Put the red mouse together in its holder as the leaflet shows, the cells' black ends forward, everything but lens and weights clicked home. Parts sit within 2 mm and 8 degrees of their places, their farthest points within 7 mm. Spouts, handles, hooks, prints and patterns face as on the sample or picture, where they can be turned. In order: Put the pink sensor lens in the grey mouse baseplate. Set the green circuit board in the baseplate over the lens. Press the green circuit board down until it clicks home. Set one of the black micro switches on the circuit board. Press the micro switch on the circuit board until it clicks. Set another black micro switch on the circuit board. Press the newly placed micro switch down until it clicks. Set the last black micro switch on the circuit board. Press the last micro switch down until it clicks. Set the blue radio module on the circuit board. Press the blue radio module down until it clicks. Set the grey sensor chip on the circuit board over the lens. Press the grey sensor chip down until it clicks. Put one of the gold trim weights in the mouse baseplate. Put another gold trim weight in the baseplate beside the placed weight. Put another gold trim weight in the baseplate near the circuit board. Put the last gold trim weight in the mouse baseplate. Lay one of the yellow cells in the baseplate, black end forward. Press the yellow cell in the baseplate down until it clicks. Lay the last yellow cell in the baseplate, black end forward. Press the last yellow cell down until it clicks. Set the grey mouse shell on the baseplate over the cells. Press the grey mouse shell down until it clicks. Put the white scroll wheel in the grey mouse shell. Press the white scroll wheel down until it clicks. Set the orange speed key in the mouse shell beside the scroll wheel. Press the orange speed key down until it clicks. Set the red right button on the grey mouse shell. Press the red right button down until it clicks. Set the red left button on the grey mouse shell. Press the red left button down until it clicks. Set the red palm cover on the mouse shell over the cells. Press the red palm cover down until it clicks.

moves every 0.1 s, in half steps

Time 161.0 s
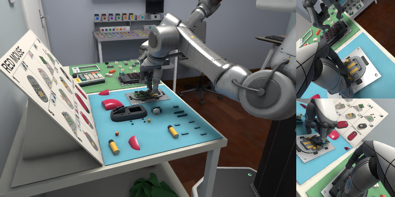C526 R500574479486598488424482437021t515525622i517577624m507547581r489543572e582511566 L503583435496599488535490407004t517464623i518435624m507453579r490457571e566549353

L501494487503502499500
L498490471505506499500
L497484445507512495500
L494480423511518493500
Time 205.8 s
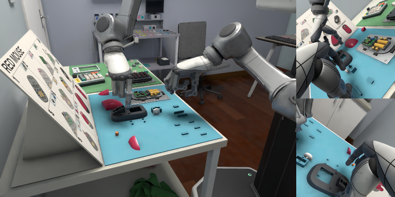C526 R480574402500600498529498404047t511507634i516595635m507547580r489543571e508460470 L525574408483599500599517500020t516475622i517424624m507453580r490456571e581545325

hold
hold
R503506502
R503516502e501526505
R503530502e501546510
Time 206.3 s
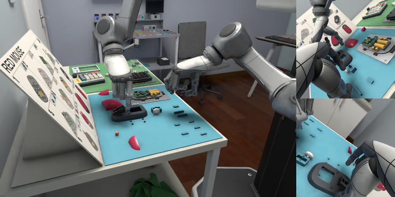C526 R480577402500600498529498404047t511507634i516595635m507547580r489543571e508462470 L525573408483599500599517500020t516475622i517424624m507453580r490456571e581545325

R502540504e503558511
R503542502e507556508
R502534501e507550504
R503522502e505540507
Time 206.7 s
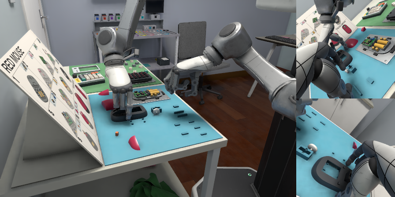C526 R480585402501600498529498404047t511507634i516595635m507547580r489543571e509472472 L525574409483599500599517500020t516475622i517424624m507453580r490456571e581545325

R503512502e505524507
Re503510499
hold
hold
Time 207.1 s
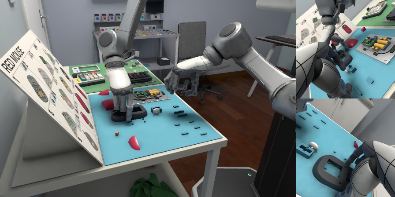C526 R480586402500600498529498404048t511507634i516595635m507547580r489543571e509475473 L525574409483599500599517500020t516475622i517424624m507453580r490456571e581545325

Rt500502498i500498498
Rt501505495i500495495
Rt501505495i500495495
Rt501504495i500496495
Rt501504495i500496495
